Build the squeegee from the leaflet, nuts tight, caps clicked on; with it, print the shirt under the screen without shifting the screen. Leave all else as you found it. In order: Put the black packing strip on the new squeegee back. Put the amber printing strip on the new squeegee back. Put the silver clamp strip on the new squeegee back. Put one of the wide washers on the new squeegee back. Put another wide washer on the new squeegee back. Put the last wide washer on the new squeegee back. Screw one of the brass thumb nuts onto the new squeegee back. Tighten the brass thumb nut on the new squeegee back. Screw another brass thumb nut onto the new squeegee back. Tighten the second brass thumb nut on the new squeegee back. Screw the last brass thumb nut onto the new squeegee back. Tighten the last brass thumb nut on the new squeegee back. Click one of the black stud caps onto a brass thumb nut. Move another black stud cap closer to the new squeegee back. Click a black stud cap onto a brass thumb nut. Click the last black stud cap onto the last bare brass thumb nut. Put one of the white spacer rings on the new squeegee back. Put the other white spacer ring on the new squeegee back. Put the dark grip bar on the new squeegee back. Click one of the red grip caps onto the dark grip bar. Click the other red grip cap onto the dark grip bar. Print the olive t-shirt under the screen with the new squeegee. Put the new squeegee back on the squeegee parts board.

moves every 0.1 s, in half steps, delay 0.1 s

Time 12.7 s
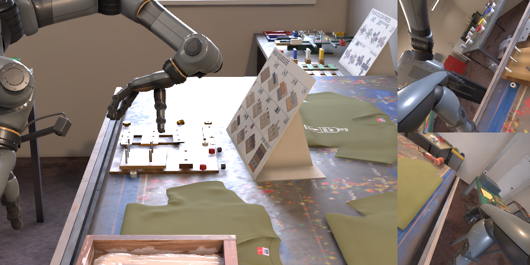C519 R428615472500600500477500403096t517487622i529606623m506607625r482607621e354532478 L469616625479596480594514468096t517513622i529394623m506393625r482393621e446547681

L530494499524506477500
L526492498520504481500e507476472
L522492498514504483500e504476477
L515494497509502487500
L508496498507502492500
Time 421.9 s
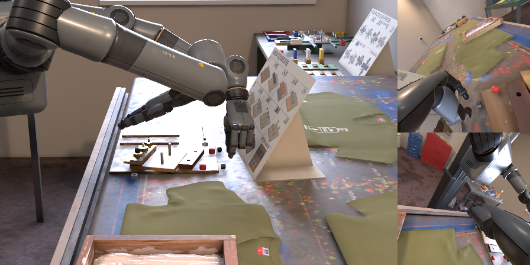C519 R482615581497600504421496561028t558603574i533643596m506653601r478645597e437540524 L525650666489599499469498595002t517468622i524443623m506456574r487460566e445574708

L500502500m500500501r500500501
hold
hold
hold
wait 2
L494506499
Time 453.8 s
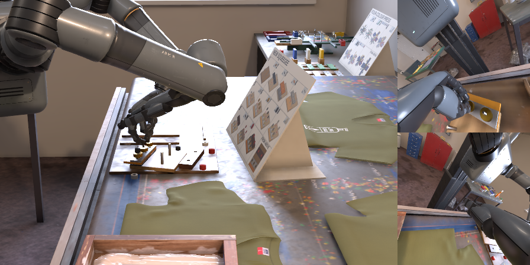C519 R482615581497600504421496561028t558603574i533643596m506653601r478645597e437540524 L464644675498600497580504560006t517464624i525441625m506441624r486458556e431555737

L500504500
L500502500
hold
hold
L498502499t501487496i499508498m500507497r500500501
L500504500t503475490i499514495m500512494r500500502
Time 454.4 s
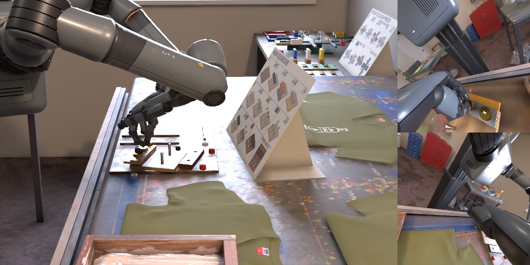C519 R482615581497600504421496561028t558603574i533643596m506653601r478645597e437540524 L465645675497600497580504560006t517464624i525441625m506441624r486458556e432556737

L500506500t505464481i498520491m500518490r500500501
L500508500t505464481
L500510500t505464481i498520491m500519490r500500499
L498512499
L498514499
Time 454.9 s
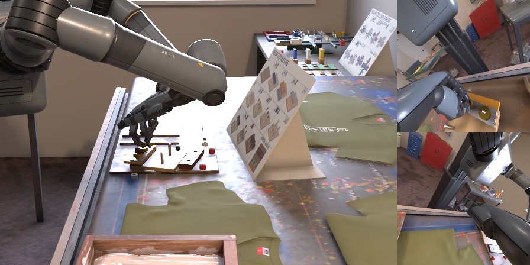C519 R482615581497600504421496561028t558603574i533643596m506653601r478645597e437540524 L465646675497600497580504560003t516462623i524443624m506442624r486458557e432557737

hold
L500514500
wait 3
L498508499
L498502499
L498496499
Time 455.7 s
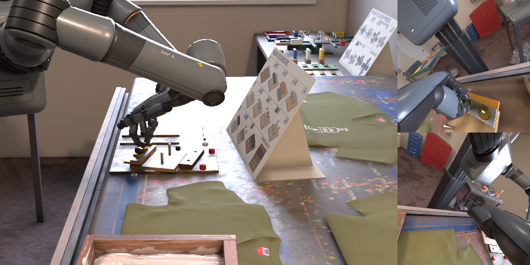C519 R482615581497600504421496561028t558603574i533643596m506653601r478645597e437540524 L465646675497600497580504560003t516462623i524443625m506442624r486458557e432557737

L498492499
hold
hold
L500496500
hold
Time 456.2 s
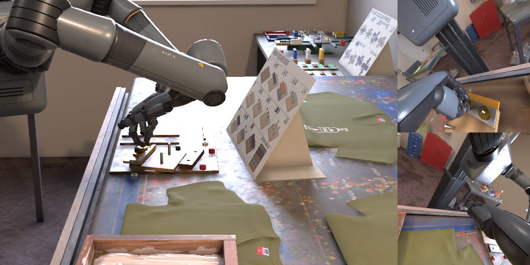C519 R482615581497600504421496561028t558603574i533643596m506653601r478645597e437540524 L464645675497600497580504560004t516462623i524443625m506442624r486458557e432556737

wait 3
L500500500
L500504500t504472487i499515493m500515492
L500504500t501490497i500505498m500505498
L500502500t500501500i500499500m500499500
Lt500501500i500499500m500499500
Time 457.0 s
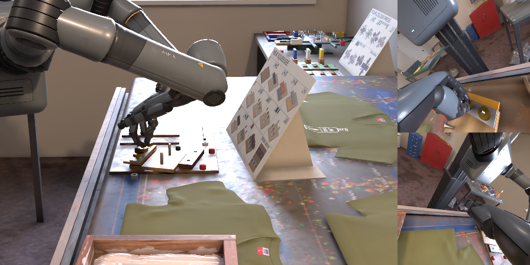C519 R482615581497600504421496561028t558603574i533643596m506653601r478645597e437540524 L465646675497600497580504560005t516463623i525442625m506441624r486458557e432557737

Lt500501500i500499500m500499500
L500502500t500502500i500498500m500498500
Lt500506500i500495500m500495500r500501502
Lt500507500i501495500m500494500r500501505
L500498500t500504500m500496500r500502506
